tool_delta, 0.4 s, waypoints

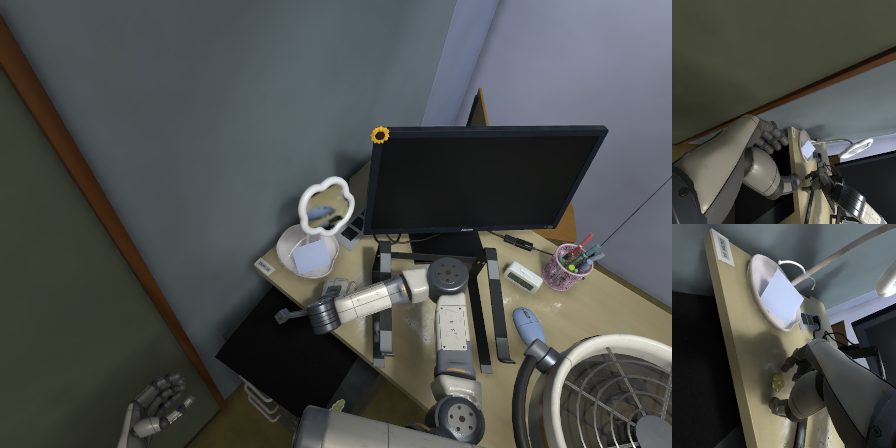R 75 1023 471, 31 95 2, 2 -2 100, 27, tips 13 17 124, 15 75 126, 6 43 75, -10 40 66, -21 39 60. L -238 870 223, 76 1 65, 60 -39 -70, 47, tips 15 -16 124, 21 -77 125, 4 -78 125, -12 -78 122, -27 -81 110. Camera 1038, 5 81 58, 100 -6 0

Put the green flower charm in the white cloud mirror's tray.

R500501502499500500481t502506500i500492500m500500500r500500500l500500499 L501500500500500500499t500501500i500500500m500500500r500500500l500500500
